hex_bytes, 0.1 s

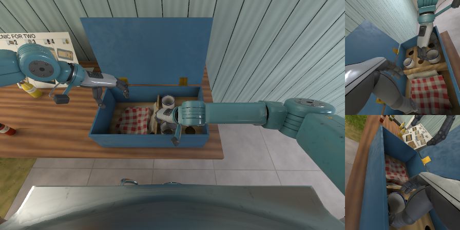R -25 513 272, 2 100 4, -77 -1 64, 72, tips 15 3 124, 21 90 125, 4 91 126. L -219 390 318, 0 100 -1, -82 0 -58, 76, tips 15 -1 125, 21 -92 125, 5 -92 126. Base. Head 0 57. Camera 628, 0 84 54, 100 0 0

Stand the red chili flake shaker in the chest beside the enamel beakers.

7DF7EA6F38008008003408008008008008008008008008008197F3807800800800359800800800800800800800800800800800800800800
